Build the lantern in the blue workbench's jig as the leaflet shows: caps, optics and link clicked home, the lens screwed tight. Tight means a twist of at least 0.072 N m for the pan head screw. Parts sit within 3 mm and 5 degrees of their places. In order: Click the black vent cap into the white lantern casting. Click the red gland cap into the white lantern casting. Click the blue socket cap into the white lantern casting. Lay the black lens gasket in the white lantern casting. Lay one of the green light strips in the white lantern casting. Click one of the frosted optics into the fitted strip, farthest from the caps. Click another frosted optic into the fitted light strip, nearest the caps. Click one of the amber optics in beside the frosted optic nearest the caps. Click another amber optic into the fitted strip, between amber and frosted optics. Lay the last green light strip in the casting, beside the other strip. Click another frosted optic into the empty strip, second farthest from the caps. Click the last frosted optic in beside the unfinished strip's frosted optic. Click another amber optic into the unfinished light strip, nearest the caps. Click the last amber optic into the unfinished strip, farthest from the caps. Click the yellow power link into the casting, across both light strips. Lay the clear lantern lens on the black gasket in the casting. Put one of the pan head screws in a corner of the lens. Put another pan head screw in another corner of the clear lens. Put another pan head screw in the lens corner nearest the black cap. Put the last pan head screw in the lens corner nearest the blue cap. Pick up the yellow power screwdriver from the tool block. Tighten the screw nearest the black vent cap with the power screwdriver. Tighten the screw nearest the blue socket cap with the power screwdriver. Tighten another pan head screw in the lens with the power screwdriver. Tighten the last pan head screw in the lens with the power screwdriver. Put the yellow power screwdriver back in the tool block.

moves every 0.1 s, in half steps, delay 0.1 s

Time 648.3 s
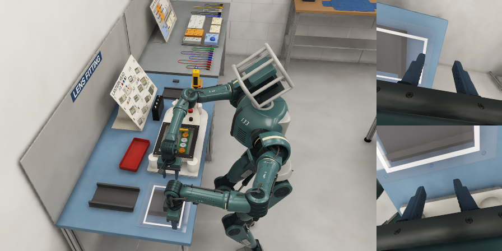C542 R473826508500600500401500516050e496756578 L482807434500600499487499401050e556749419

R500500500 L482510502501464502500
L482512502500464500500
L484512502500464500500
L484512502500464500500
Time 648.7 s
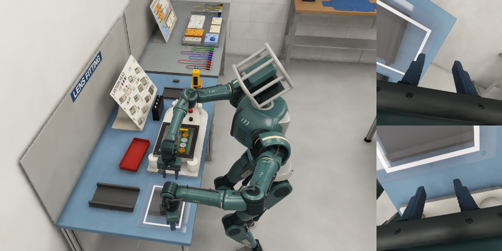C542 R473826508500600500401500516050e496756578 L478809434500600499516499401050e552748421

L483512500500462500500
L484512502500464500500
L484514502502464499500
L484514502502464499500
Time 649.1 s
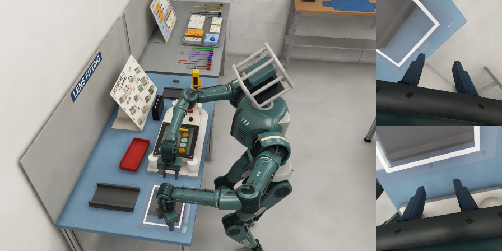C542 R473826508500600500401500516050e496756578 L474812434500600499544499410050e549749422

L482512502500464500500e483496511
L482512502500464500500e481496511
L484512502500462500500e484500510
L485514499500462500500e486502509
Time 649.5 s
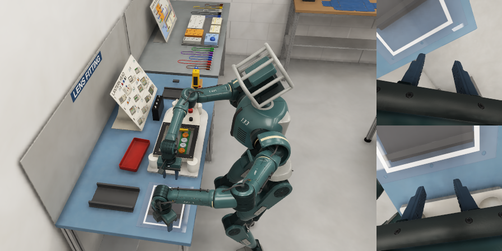C542 R473826508500600500401500516050e496756578 L470815435500600500567500426050e544749425

L483512500500464500500
L484512502500464500500
L484514502500464500500
L484516502500464500500
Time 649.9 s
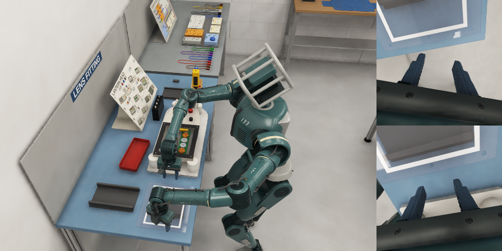C542 R473826508500600500401500516050e496756578 L467818435500600500586500448050e541749427

L485514501500464500500
L485516501500464500500
L485518501501468502500
L488528502500478500500
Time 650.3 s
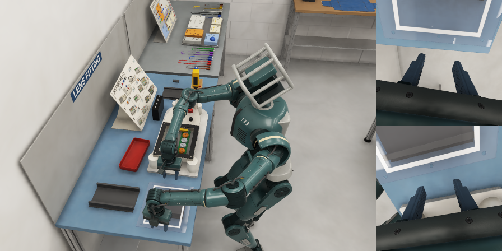C542 R473826508500600500401500516050e496756578 L463821435500600500597500474050e537751429

L492534501500490500500e484506510
L496522499e493502505
hold
L500502500
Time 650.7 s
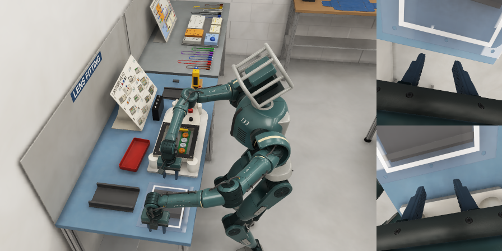C542 R473826508500600500401500516050e496756578 L461827436500600500599500485050e535753431

hold
L500500500
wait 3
R499500498
L501500497
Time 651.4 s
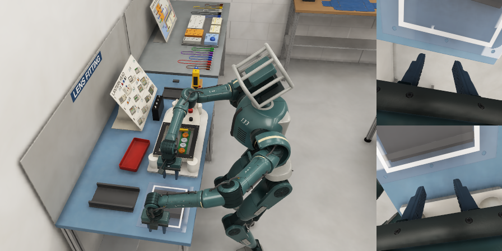C542 R473826508500600500401500516050e496756578 L461827436500600500599500484050e535753431

hold
hold
hold
R505512496 L501514504
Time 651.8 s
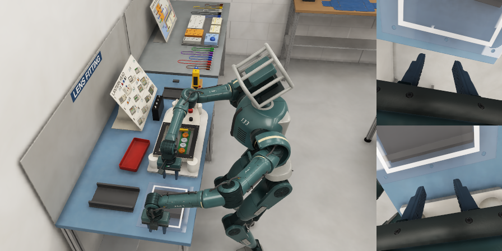C542 R473826508500600500401500516050e496756577 L461827435500600500599500484050e535753431

R508526493 L503526508
R504534494 L502534506
R501532496 L499532504
R499524498 L499524504
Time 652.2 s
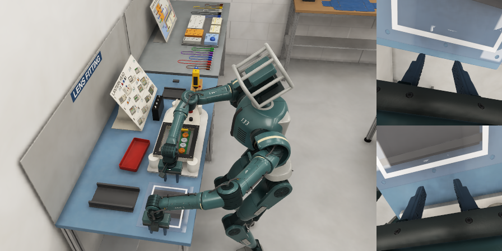C542 R474831506500600500401500516050e496759576 L462833436500600500599500484050e534755431

R499512498 L499510504
R498502494 L503504508
R498500490 L502502510
R500500487 L502500512
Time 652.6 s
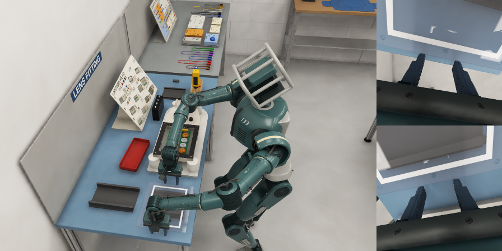C542 R474834505500600500401500516050e497761575 L462835438500600500599500484050e534756431

R500500487 L502498512
R498500490498500501500 L502500512
L500500513502500499500
R498500490
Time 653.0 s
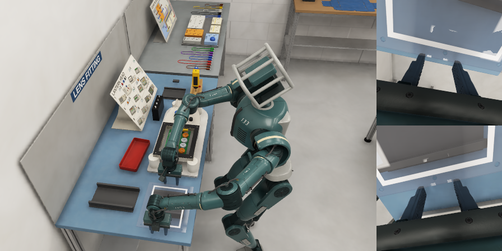C542 R474834505500600502401500515051e497761573 L462835438500600499599500485050e534756431

hold
R500496489 L500496513
R500480489 L500480513
R499460492 L502460516
R502438506 L504442528
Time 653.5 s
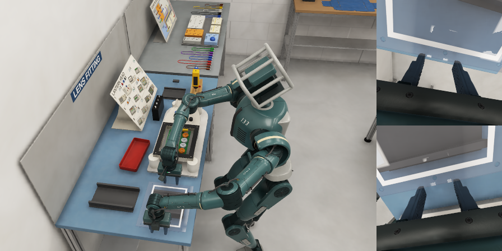C542 R473831505500600502401500515051e498761573 L462833438500600498599500485050e534755431

R503428520 L506432545e506460504
R506432538 L506434562e503460508
R508444550 L508446576
R509454559e491458576 L509456584
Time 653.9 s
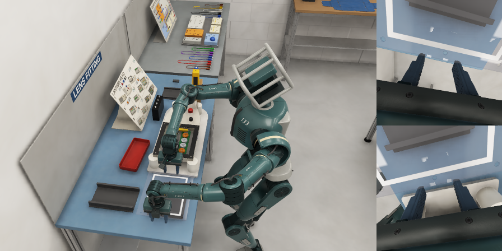C542 R474818513500600502401499515050e496752581 L463819446500600498599500485050e536748431

R510462562e495462574 L511464588504502499500
R509466567 L510468592
R510470569 L512474591
R510474569 L513476593
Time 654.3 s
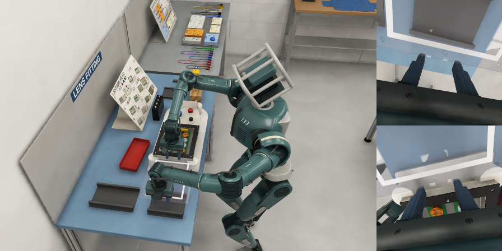C542 R476811529500600502401499515050e494744598 L465812463500600498599500485050e534743434

R511478571 L511478594e481478528
R509480571 L511482594e478476534
R509482571 L512484596
R512484572 L513486595
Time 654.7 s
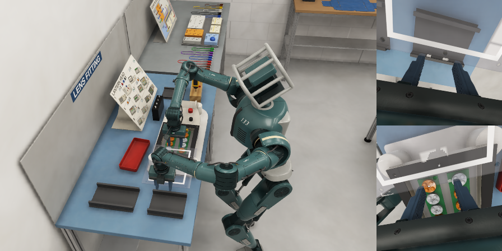C542 R479807547500600502401500515050e496740616 L467809480500600498599500485050e530739440

R511486571 L511488594
R510488573 L512490596
R510492573e534498575 L512492596
R510494573 L513494593
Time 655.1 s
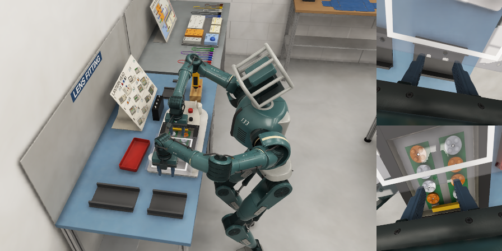C542 R481805565500600502401500515050e501740633 L469807499500600498599500485050e525736448

R512494572 L513496593e474488552
R512498572 L511498594e476488558
R510502573 L511500594
R510506573 L510506592
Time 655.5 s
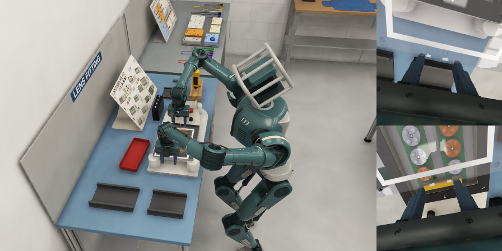C542 R483805583500600501401500515050e510742649 L471807517500600498599500485050e519734459

R510512569 L511514588
R508522550 L508522569
R505528526 L506526545
R502518506 L503518525
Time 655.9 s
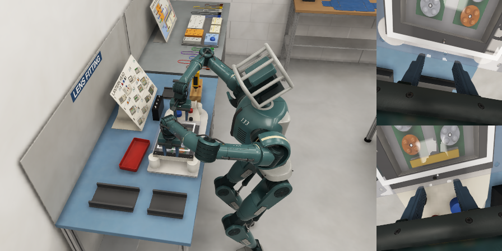C542 R485809597500600501401500516051e520748662 L473811531500600498599500484050e514736470

L501504515503500501500
hold
hold
hold
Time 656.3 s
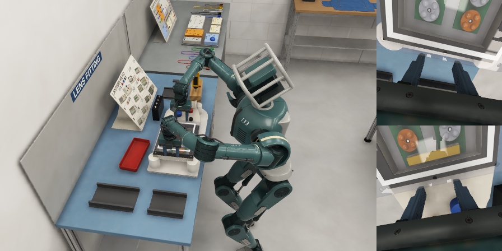C542 R485811598500600501401500516051e521749663 L473812532500600498599500484050e513737472

R497508492e500494500 L500510511
R495516493 L498520511
R495512493 L498516511
hold
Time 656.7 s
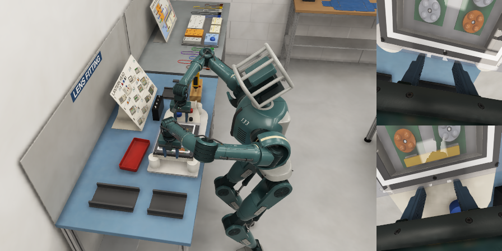C542 R485813598500600501401500516051e521749663 L473815532500600498599500484050e513738472

R499502492 L502502510
R499506492 L502506510
R499508492 L502508510
R499506492 L502506510
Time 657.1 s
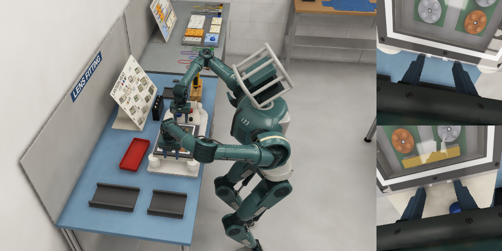C542 R484815598500600501401500516051e521749662 L473817532500600498599500484050e512739472

R499506492 L502506510
R499504492 L502504510
R500504494 L502502512
hold
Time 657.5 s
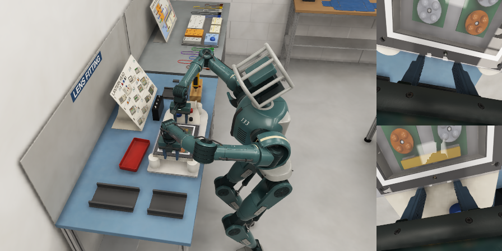C542 R484816598500600501401500515050e521750662 L473818532500600498599500484050e512740472

hold
R501504497 L502498506
R501504504 L500498500
R503504509 L498498494
R503504514 L498498488
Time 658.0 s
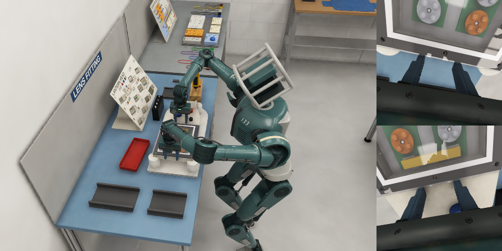C542 R484816598500600500401500515050e521750663 L473818532500600499599500484050e512740472

R501500508 Le504494494
hold
hold
hold
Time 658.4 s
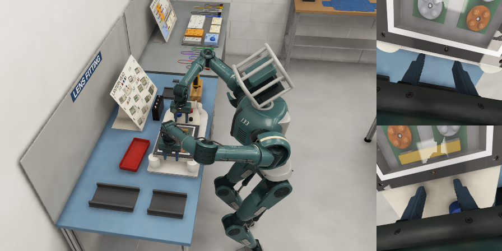C542 R485816600500600500401500515050e523751664 L473818531500600500599500484050e513739471

R500484500 L500484500
R497468503500500500474 L502470493
R478460521 L510466464500508500500
R455456540 L521472435500518500500
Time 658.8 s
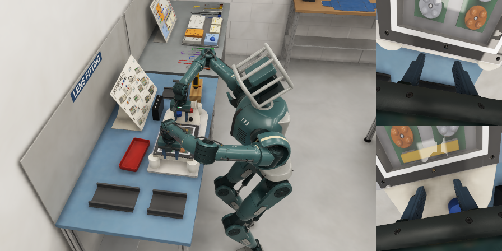C542 R485812600500600500401500515050e523750665 L473815530499600499599500484050e514738470

R436466553 L526478418500528500500e536486425
R428480560 L527484418499534498500e541490425
R424490566 L525486416499536498500e543498427
R424496566 L525490416500536500500e546506428
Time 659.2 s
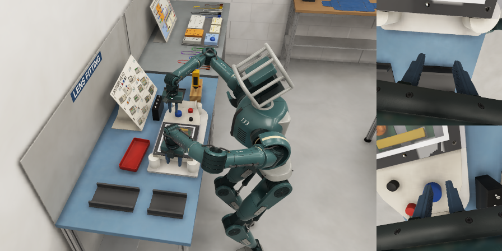C542 R472805611500600499401500515024e524749665 L478809514499600500594500465050e521735454

R422500567 L527490416500536500500e551506430
R424504566503502501500 L527490416499534498500e553508436
R426512565 L527490416499534498500e556512439
R433520556 L527490416500536500500e560514442
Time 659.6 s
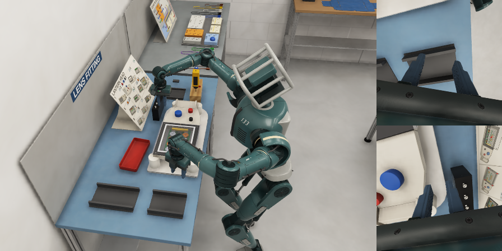C542 R455804626500600499401501516024e520749662 L483807495500600500581500441050e533736439

R457528535 L527490416500536500500
R480532516 L527490416497536499500
R494522507 L526490418497536499500
L526492418500536500500
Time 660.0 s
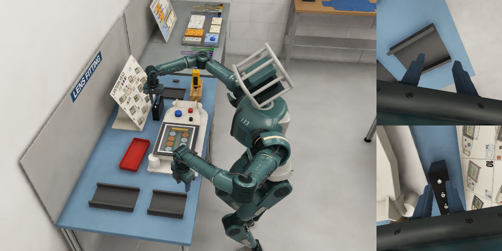C542 R445810634500600500401500516024e516752659 L489805476500600500561500421050e547741426

R500502500 L527492416500536500500e564520466
L525492416498536501500
L525492416498536501500
L525492416499536498500
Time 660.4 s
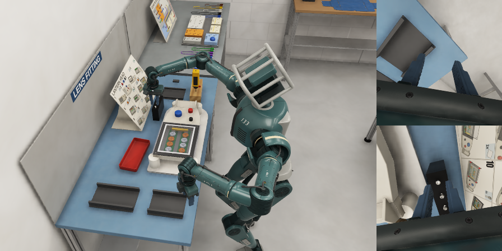C542 R445811635500600500401500516024e516752659 L495803457499600500537500407050e561746418

L526492418499534498500
L522494422498530501500
L519494436498520501500
L513496455500510500500
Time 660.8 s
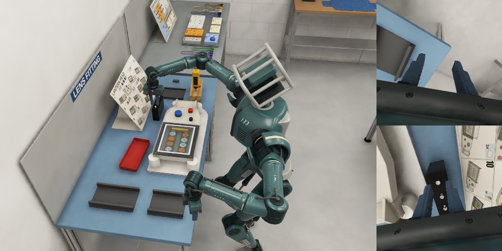C542 R445811635500600500401500516024e516752659 L501801438500600500512500401050e572753414

L506498476
L502500493
hold
hold
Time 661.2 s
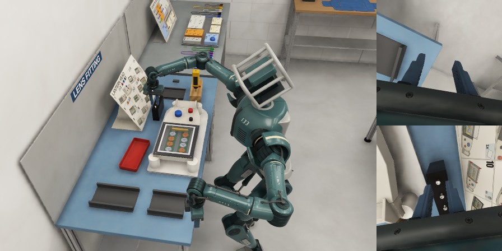C542 R445811635500600500401500516024e516752659 L503800432500600500508500400050e576755413

R499512498
R499522498500498500500
R499526498
R500524500
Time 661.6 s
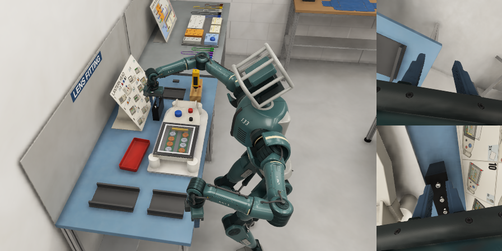C542 R444814634500600500401500515024e515753659 L503800432500600500508500400050e576755413

R500514500
hold
hold
R500500500500500500476
hold
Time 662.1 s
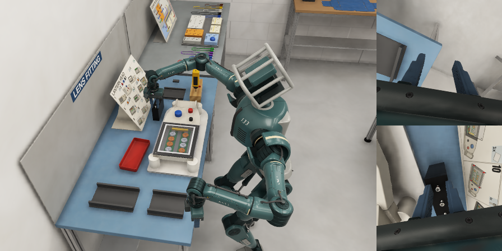C542 R444817634500600500401500515024e515754659 L503800432500600500508500400050e576755413

hold
hold
hold
hold
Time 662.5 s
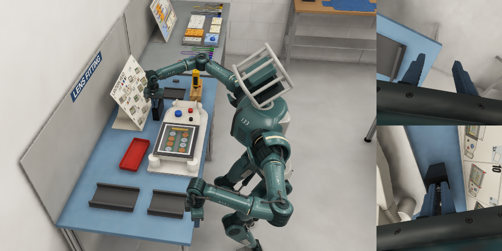C542 R444817634500600500401500515008e515754659 L503800432500600500508500400050e576755413

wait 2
R500500500
R500496500
R500482500
R504466494
R518458468
R532460437e506476500
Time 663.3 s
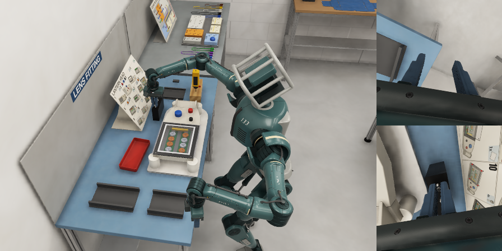C542 R445813634500600500401500515008e516753659 L503800432500600500508500400050e576755413

R543470418e503476497
R547482413e501484496
R546488411e495488491
R547488406497500499500e488488485
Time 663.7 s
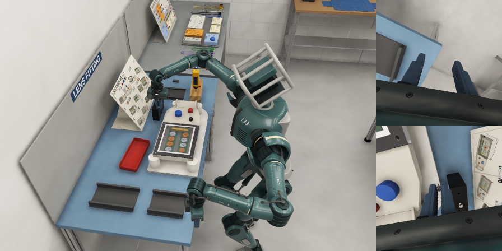C542 R454806618500600501401499515008e517748659 L503800432500600500508500400050e576755413

R547490408e487484481
R547494408e482482475
R547494408
R549494407
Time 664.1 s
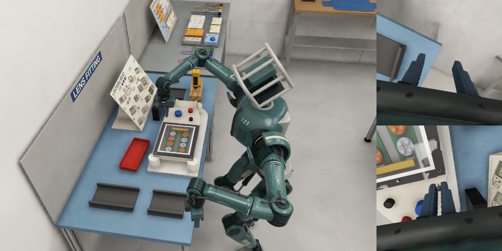C542 R464804597500600500401500516008e513745654 L503800432500600500508500400050e576755413

R549496407
R547498408
R547498406e471478443
R547500408e473478438
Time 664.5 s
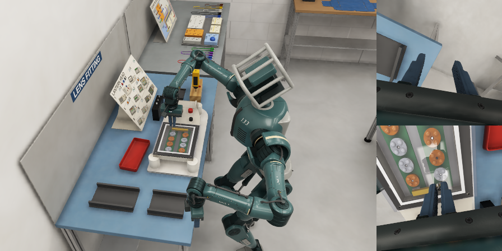C542 R475803576500600500401500516008e507741644 L503800432500600500508500400050e576755413

R549500407e473482433
R549500407e474484429
R547502408e476486423
R547504408e481490420
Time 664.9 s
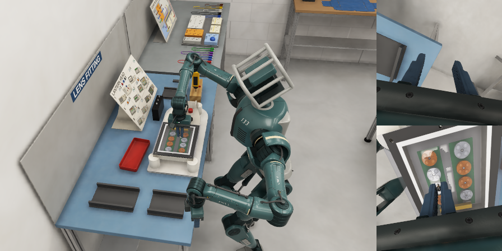C542 R486803556500600501401500516008e501737629 L502800432500600500508500400050e576755413

R547508413e486494420
R541512421e488500426
R526522448e490508450
R513528476e494510472
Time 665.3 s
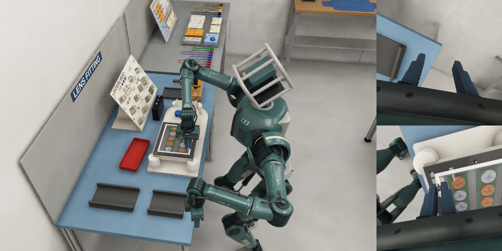C542 R496805537500600501401500516008e497735610 L503800432500600500508500400050e576755413

R504518494
R500506500498500501500
hold
R500500500
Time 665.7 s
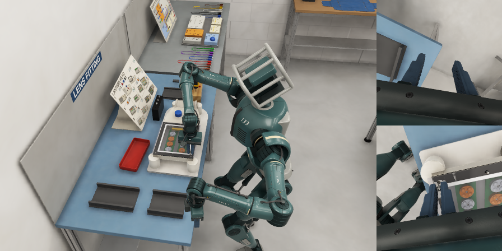C542 R498809534500600500401500516008e496737607 L503800432500600500508500400050e576755413

R500500500
hold
R500500500501500502500
R500506500502500510500
R500510500502500518500
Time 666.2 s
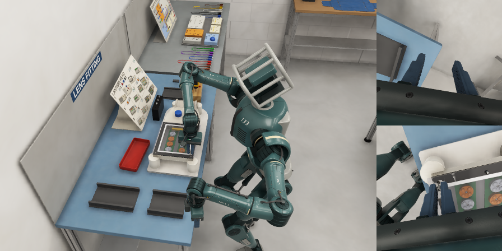C542 R498809534498600500401498516008e496737607 L503800432500600500508500400050e576755413

R500510500502500516500
R500510500
R501510502 L500500500
R500508500
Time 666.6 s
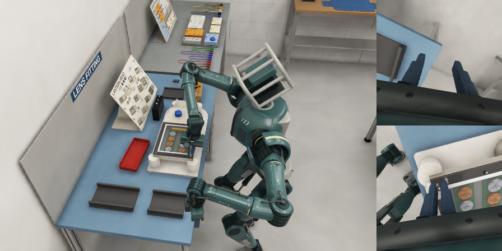C542 R498811534489599501402489516008e497735605 L503800432500600500508500400050e576755413

R500504500
R500502500
hold
hold
R500502500
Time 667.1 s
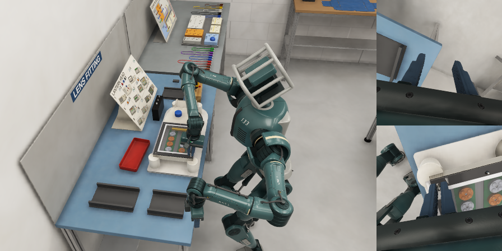C542 R498812534489599501402489516008e497735605 L503800432500600500508500400050e576755413

R500506500
R502510499
R501510497
hold
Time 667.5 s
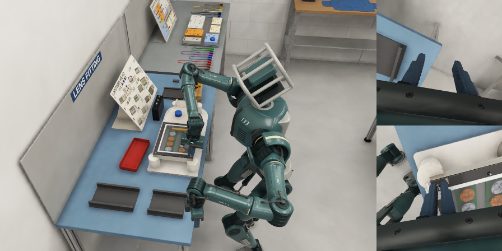C542 R498814534490599501402489516008e497736605 L503800432500600500508500400050e576755413

hold
hold
R500500500500500500515
R500500500500500500511
hold
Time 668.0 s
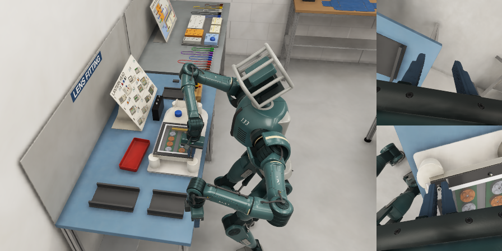C542 R498814534489599501402489516014e497736604 L503800432500600500508500400050e576755413

hold
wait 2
R500486500
R498472505500500500505
R481470537
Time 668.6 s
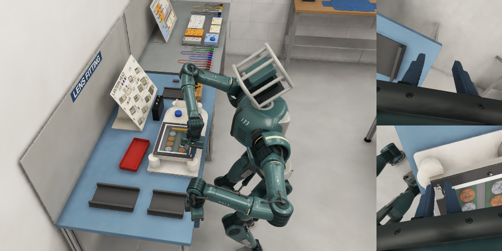C542 R498813534490599501402490516019e497736604 L503800432500600500508500400050e576755413

R465476573499500498500
R455484593
R453490598501500497500e521504599
R453492598501500497500e527506592
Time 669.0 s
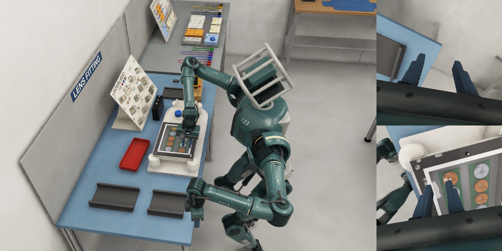C542 R491808547490600501402490516024e499735620 L503800432500600500508500400050e576755413

R455494597501500496500e530512587
R455494597
R454496600501500497500
R453498598501500497500
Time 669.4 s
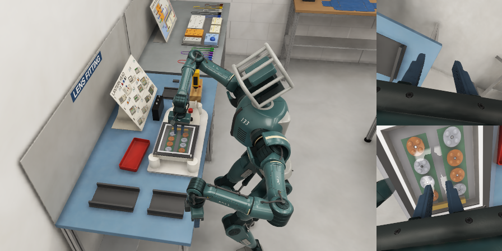C542 R481806569493600500401493516024e506738640 L503800432500600500508500400050e576755413

R453498598501500497500
R453498598501500497500
R453498598501500497500e535514543
R454500600501500497500e529512534
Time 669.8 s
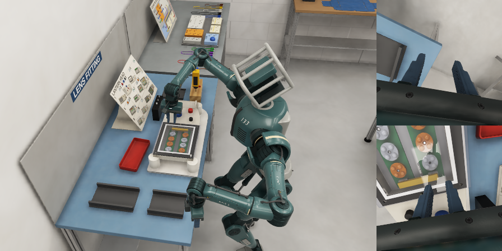C542 R471805591495600500401495515024e514743654 L503800432500600500508500400050e576755413

R455498597501500497500e526514529
R455500597501500497500e519514523
R455502597501500497500e515516518
R455504597501500497500e508512510
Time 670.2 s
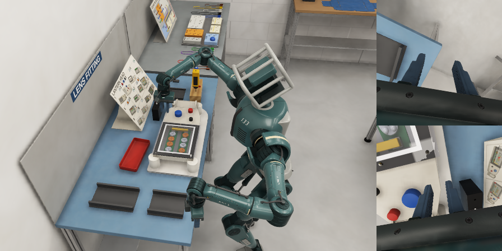C542 R460805613498600500401498515024e520746661 L503800432500600500508500400050e576755413

R453504598e501510504
R455506593499500498500e496510499
R459512585e490510495
R470522558502500499500
